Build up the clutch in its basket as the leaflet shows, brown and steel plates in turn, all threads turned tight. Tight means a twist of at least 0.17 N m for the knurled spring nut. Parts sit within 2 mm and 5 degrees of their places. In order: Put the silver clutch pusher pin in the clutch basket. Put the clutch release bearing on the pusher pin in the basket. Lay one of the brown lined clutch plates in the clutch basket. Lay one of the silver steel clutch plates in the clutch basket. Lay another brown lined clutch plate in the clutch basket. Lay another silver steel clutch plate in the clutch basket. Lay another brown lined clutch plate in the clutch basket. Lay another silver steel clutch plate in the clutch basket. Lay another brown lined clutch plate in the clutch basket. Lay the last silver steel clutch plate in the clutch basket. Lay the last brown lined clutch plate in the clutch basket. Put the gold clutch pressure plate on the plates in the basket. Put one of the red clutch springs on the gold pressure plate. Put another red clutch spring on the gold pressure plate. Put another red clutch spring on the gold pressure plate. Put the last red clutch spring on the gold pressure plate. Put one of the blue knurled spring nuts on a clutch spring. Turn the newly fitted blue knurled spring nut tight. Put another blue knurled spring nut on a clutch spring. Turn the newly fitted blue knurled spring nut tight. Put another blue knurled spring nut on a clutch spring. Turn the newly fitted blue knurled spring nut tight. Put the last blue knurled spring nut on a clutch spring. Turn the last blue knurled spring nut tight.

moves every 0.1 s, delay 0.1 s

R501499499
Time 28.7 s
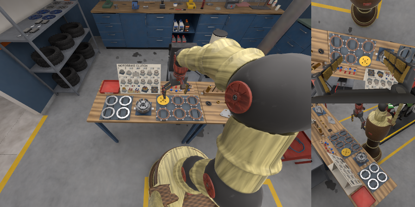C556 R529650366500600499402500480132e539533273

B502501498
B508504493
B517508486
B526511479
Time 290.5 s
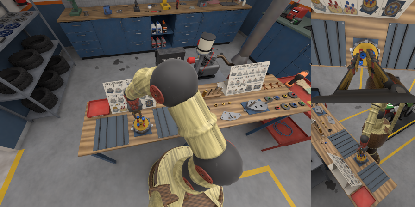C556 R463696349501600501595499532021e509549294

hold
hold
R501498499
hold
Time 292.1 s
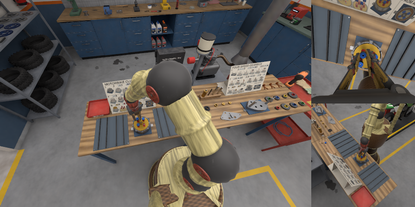C556 R462701348500600499588500548021e507551296

R501500499
hold
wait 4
R501497499
hold
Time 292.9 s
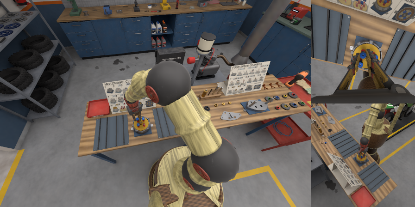C556 R462702348500600500588500548021e506552296

hold
hold
R502502499
R502504499500503500500
R501503499500522500500
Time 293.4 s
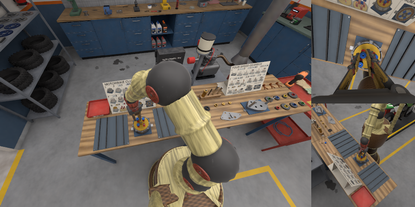C556 R462702348500600500588500548021e506552296

R501500499500543500500
R501500499500555500500
R501500499500558500500
R501500499500559500500
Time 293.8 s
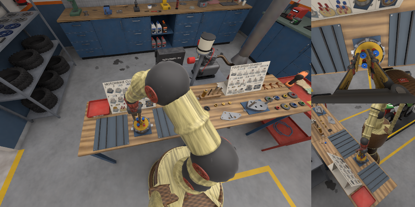C556 R462703348500600500600500501021e506552297

R501500499500558501500
R502500499500558501500
R502500500500558501500
R502500500500558500500
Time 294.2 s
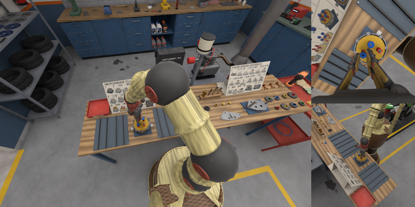C556 R462703348500600500568500427021e506552297

R502500499500558500500
R502500499500559501500
R502500499499559501500
R502500499499558501500
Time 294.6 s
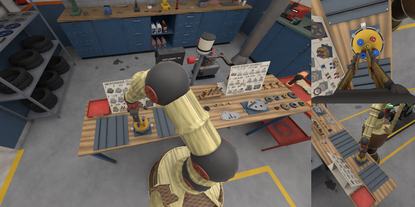C556 R462703348500600500493500400021e506552297

R502500499500558500500
R502500499500558500500
R502500499499558500500
R502500499499558500500
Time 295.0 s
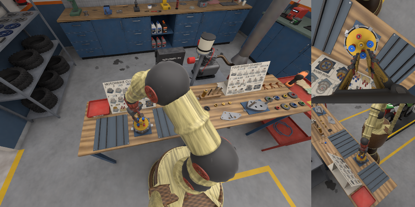C556 R462703348500600500422500437021e506552297

R502500498500558501500
R502500498500558501500
R502500498500558500500
R502500498499559500500
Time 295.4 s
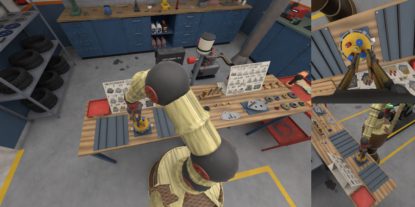C556 R462703348500600500401500514021e506552297

R502500498499559501500
R502500498500558501500
R502500498500558500500
R501500498500558500500
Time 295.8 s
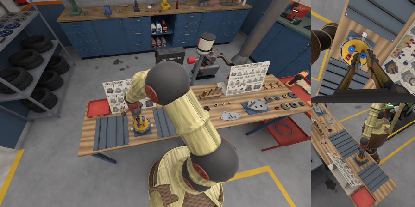C556 R462703348500600500443500582021e506552297

R501500498499558500500
R501500498499558501500
R501500498500555501500
R501500498500536500500
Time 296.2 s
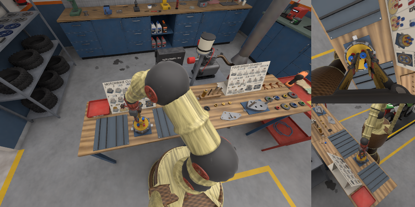C556 R462703348500600500521500598021e506552297

hold
hold
hold
R501500499500500500510
R501500499500500500506
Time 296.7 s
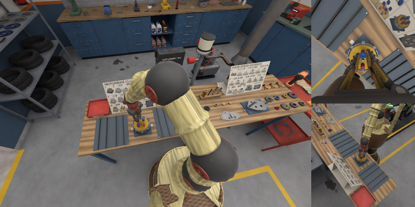C556 R462703348500600500550500586021e506552297

hold
hold
hold
hold
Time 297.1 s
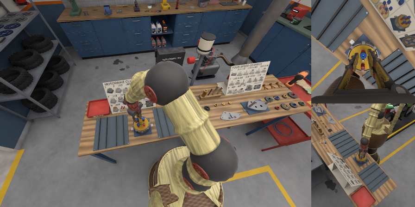C556 R462703348500600500550500586031e506552297

hold
hold
R501496499500495500500
R501493499500486500500
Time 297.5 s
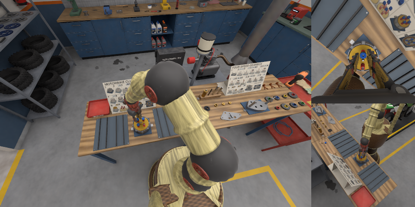C556 R462703348500600500550500586027e506552297

R501491499500471500500
R501494499500455500500
R501497499500445500500
R501498499500442500500
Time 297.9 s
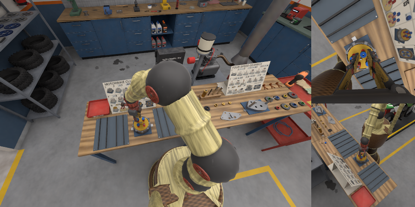C556 R462701348500600500514500599027e506551296

R501497499500441500500
R502497499500441500500
R502498499500441500500
R502499500500441500500
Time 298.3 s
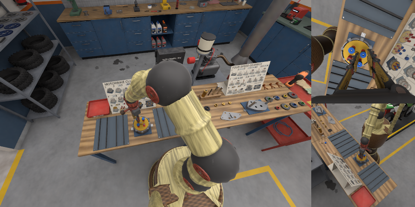C556 R462701348500600500436500577027e507551296

R501499500500441500500
R501499500500441500500
R501498499501441500500
R501498499501441500500
